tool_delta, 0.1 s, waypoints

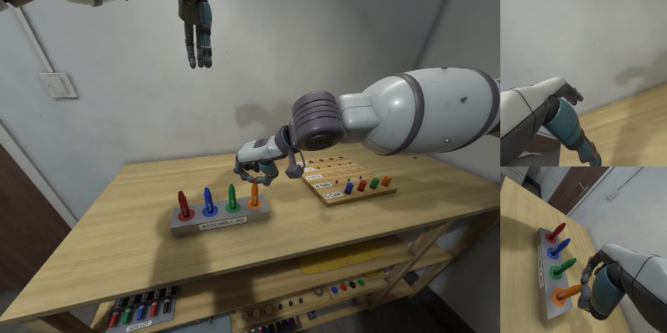R 14 292 406, 2 96 29, -88 -12 46, 0, tips 23 45 133, 30 67 135, 9 56 80. L -136 -14 555, 0 100 0, 41 0 -91, 119, tips 22 14 152, 30 -130 154, 6 -130 154. Base. Camera 1263, 0 51 86, 100 0 0

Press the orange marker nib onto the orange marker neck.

R500500508500500500500t503514493i500485491m500500499 L500499502 B500500500
